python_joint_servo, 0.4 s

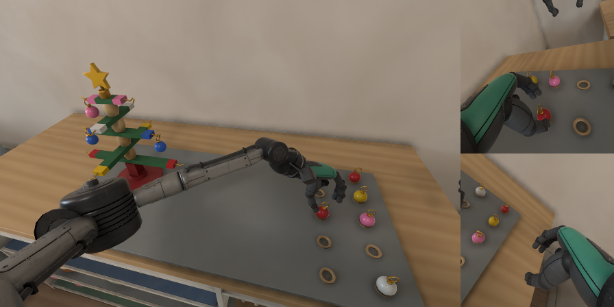R joints 56 82 -44 113 67 -63 33, 519 -360 185, 0 1 -100, 100 0 0, 48, tips 15 15 124, 24 78 126, 6 78 125, -10 40 66, -22 39 59. L joints 69 17 -70 74 82 -45 -7, 553 -113 78, -14 -32 -94, -58 79 -18, 48, tips 15 -15 125, 23 -78 126, 7 -78 126, -10 -40 66, -22 -38 59. Torso joints 221. Base. Head 14 30. Camera 155 22 523, 75 21 -62, 24 -97 -4
right.servo_j([0.983, 1.426, -0.773, 1.974, 1.175, -1.104, 0.574])
right.gripper.move(0.048)
right.move_thumb(0.015, 0.015, 0.124)
right.move_index(0.024, 0.078, 0.126)
right.move_middle(0.006, 0.078, 0.125)
right.move_ring(-0.010, 0.040, 0.066)
right.move_little(-0.022, 0.039, 0.059)
left.servo_j([1.204, 0.300, -1.222, 1.298, 1.430, -0.788, -0.118])
left.gripper.move(0.048)
left.move_thumb(0.015, -0.015, 0.125)
left.move_index(0.023, -0.078, 0.126)
left.move_middle(0.007, -0.078, 0.126)
left.move_ring(-0.010, -0.040, 0.066)
left.move_little(-0.022, -0.038, 0.059)
torso.move(0.221)
base.move(0.000, 0.000, 0.000)
head.move(0.250, 0.521)

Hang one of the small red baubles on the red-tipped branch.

right.move_index(0.024, 0.079, 0.126)
right.move_little(-0.021, 0.039, 0.059)
left.servo_j([1.196, 0.295, -1.221, 1.284, 1.430, -0.780, -0.133])
left.move_thumb(0.016, -0.015, 0.125)
left.move_little(-0.021, -0.039, 0.059)
head.move(0.248, 0.522)
